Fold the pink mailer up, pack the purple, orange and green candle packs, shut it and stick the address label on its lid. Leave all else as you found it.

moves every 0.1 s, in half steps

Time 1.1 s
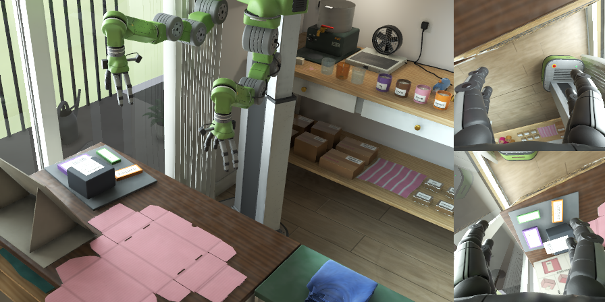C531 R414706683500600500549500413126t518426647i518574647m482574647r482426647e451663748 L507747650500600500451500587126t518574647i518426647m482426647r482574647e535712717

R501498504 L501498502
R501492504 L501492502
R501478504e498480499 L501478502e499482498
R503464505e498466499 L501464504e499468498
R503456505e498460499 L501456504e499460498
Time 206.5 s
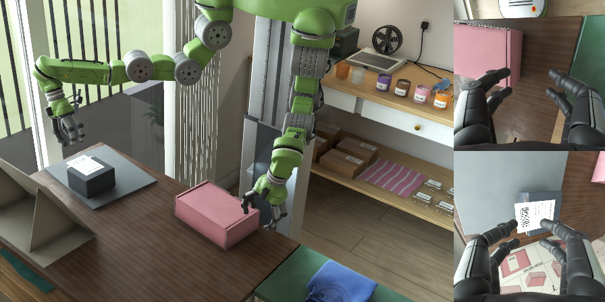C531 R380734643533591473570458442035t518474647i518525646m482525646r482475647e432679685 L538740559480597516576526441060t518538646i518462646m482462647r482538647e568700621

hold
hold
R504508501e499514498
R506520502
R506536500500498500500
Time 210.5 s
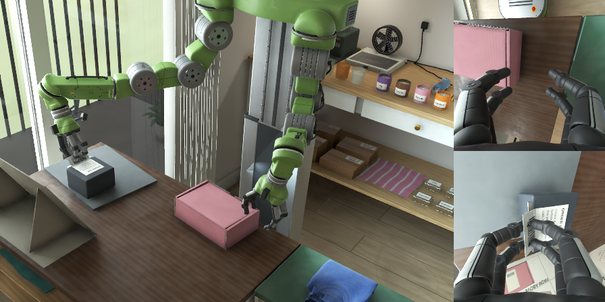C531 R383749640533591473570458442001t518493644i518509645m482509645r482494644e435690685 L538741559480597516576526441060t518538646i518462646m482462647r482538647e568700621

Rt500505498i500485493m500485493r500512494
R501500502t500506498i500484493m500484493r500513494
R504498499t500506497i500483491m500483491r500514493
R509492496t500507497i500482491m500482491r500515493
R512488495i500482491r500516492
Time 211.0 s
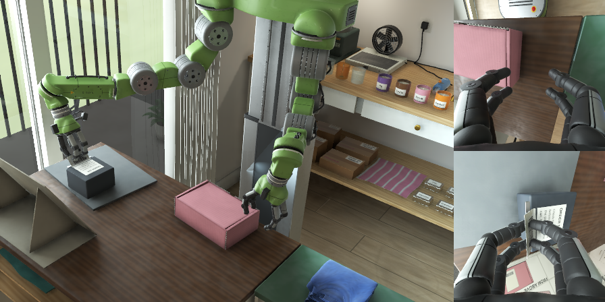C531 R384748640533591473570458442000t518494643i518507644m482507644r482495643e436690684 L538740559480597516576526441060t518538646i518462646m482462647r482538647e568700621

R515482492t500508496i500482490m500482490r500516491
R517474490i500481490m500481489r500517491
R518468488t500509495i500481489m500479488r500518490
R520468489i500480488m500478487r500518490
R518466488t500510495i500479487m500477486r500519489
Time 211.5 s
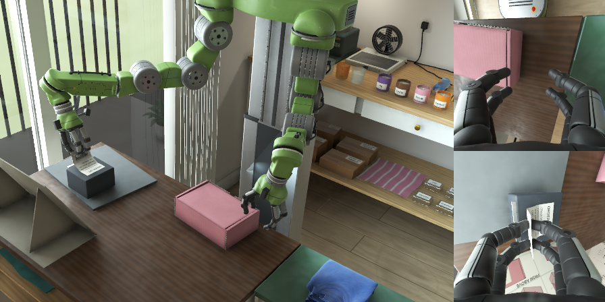C531 R387742637532591473570458442000t518495643i518506644m482507644r482496643e439688684 L538740559480597516576526441060t518538646i518462646m482462647r482538647e568700621

R518464488t500511494i500478486m500476485r500520488
R520462487t500512494i500477486m500475485r500521488
R520460487i500476485m500474484r500522487
R518456488t500513493i500475484m500473483r500523486
R517452490t500514493i500474483m500472482
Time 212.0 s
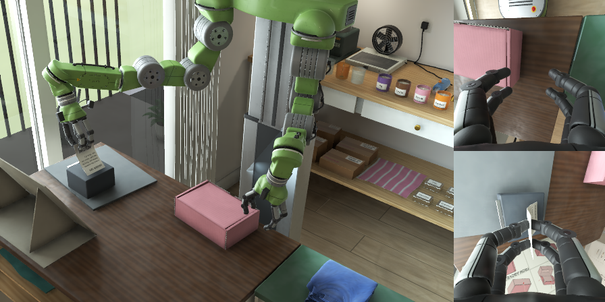C531 R392732634532591473570458442000t518495643i518506644m482507644r482496643e442682683 L538740559480597516576526441060t518538646i518462646m482462647r482538647e568700621

R515448490t500514492i500473482m500471481r500525485
R513448491t500515491i500472481m500470479r500526483
R510456494t500516491i500471480m500469479e499478496
R507470498t500516490i500470479m500468477r500527482e497490495
R504484501t500517490i500469478m500467476r500528481
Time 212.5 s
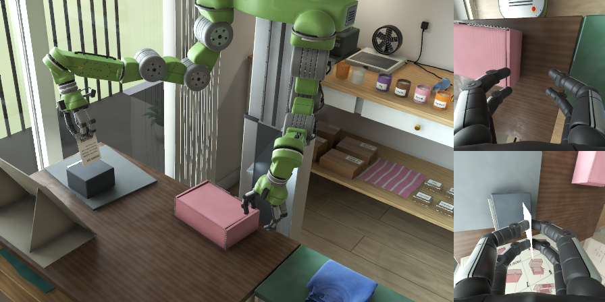C531 R394721631532591473570458442000t518495642i518505644m482507644r482497643e443676682 L538741559480597516576526441060t518538646i518462646m482462647r482538647e568700621

hold
hold
hold
R518498495500506500500
R537500487500514500500
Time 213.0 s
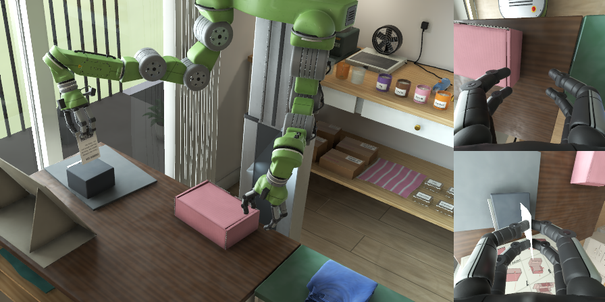C531 R395720631532591473569458441000t518495642i518505644m482507644r482497642e444676682 L538740559480597516576526441060t518538646i518462646m482462647r482538647e568700621

R562502478500526500500
R583504469500536500500
R597504462500544500500
R604502460499546498500
R605502458499546498500
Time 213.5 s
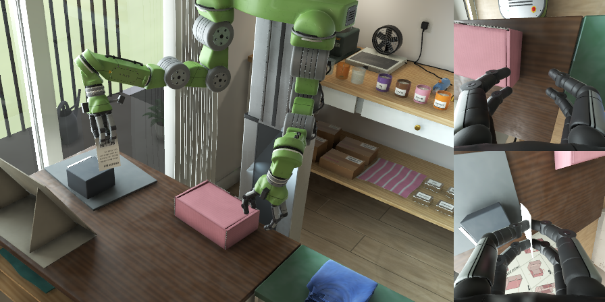C531 R416721622521591464547458422000t518495642i518505644m482506644r482497642e465685686 L538740559480597516576526441060t518538646i518462646m482462647r482538647e568700621

R605506458499546498500
R605508458499546498500
R603506458501546498500
R605506458501546498500
R605506458499546498500
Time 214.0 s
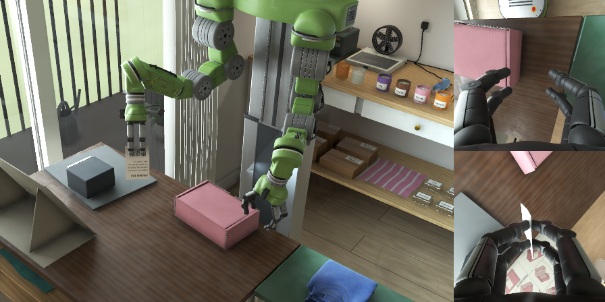C531 R443722611504591459510459410000t518495642i518505644m482506644r482497642e484698692 L538741559480597516576526441060t518538646i518462646m482462647r482538647e568700621

R605504458499546498500
R603504458498548499500
R603504458498548499500
R602506460499546498500
R603504458499546498500
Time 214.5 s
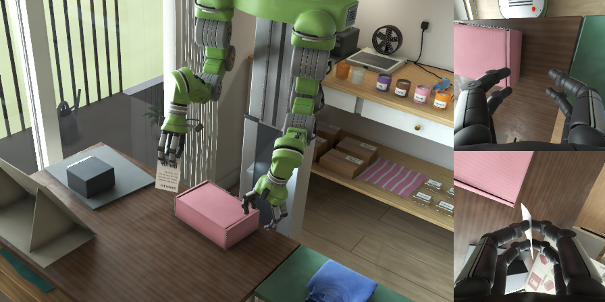C531 R469724600486591460471458414000t518495642i518505644m482506644r482497642e493700693 L538741559480597516576526441060t518538646i518462646m482462647r482538647e568700621

R603504458501546498500m500467475r500527482
R598502460498544499500
R591504463498542499500
R570502473498532499500
R546500484499520498500
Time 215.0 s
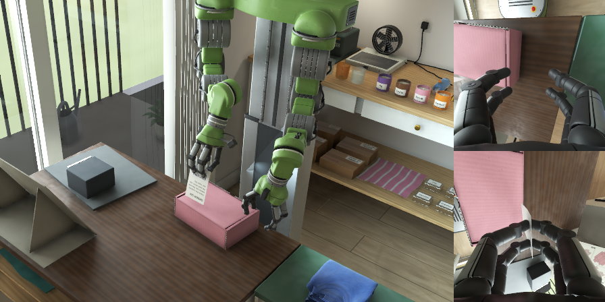C531 R493725589472590468442457431000t518495642i518505644m482506644r482496642e500695681 L538741558480597516576526441060t518538646i518462646m482462647r482538647e568700621

R520500495499510498500
R506500502
hold
hold
Re504544478
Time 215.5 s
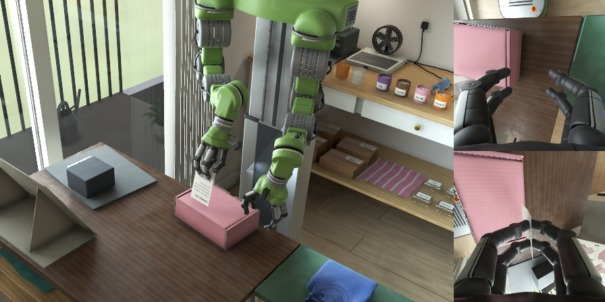C531 R496725589471591469438458434000t518495642i518505644m482506644r482496642e501694680 L538740559480597516576526441060t518538646i518462646m482462647r482538647e568700621

Re502544478
Re502544478
hold
R497498503
hold
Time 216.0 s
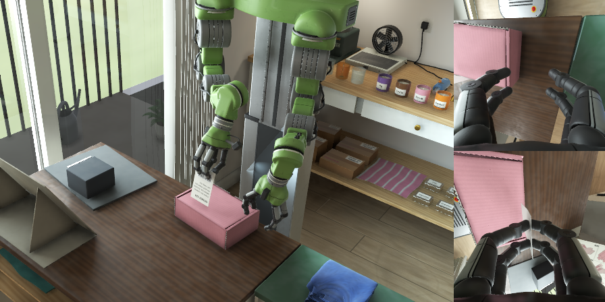C531 R496725588471591469438458434000t518495642i518505644m482506644r482496642e501694680 L538741559479597516576526441060t518538646i518462646m482462647r482538647e568700621

hold
hold
R501504504
R501508504500502500500t500516491i500469477m500466474r500527483
R503514505e501516498 Le500498500
R504520507500502500500
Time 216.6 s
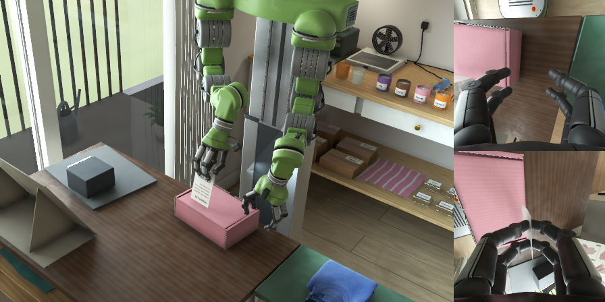C531 R496727589471591469438458434000t518495642i518505644m482506644r482496643e501696680 L538741559479597516576526441060t518538646i518462646m482462647r482538647e568700621

R506522510500504500500
R509520513
R514520518
R517522521
R519522522
